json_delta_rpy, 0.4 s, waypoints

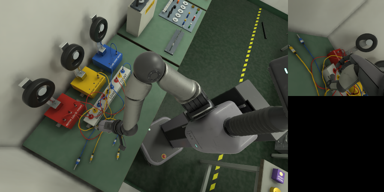R 453 -252 137, 12 -11 -99, 76 -63 16, 14, tips 14 21 90, 14 58 92, 5 37 62, -9 34 55. Base. Camera 428 -128 891, -31 -24 -92, -86 48 17

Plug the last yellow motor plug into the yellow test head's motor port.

{"arm": {"position": {"x": -34.1, "y": 122.1, "z": -65.0}, "rotation": {"roll": 23.2, "pitch": -10.2, "yaw": -3.5}, "thumb": {"thumb_x": 0.1, "thumb_y": 0.1, "thumb_z": 0.0}, "index": {"index_x": -0.3, "index_y": 0.2, "index_z": 0.0}, "middle": {"middle_x": 0.0, "middle_y": 0.0, "middle_z": 0.1}, "ring": {"ring_x": 0.0, "ring_y": 0.0, "ring_z": 0.1}}, "base": {"forward": -0.1, "left": 0.0, "turn_left": 0.0}}
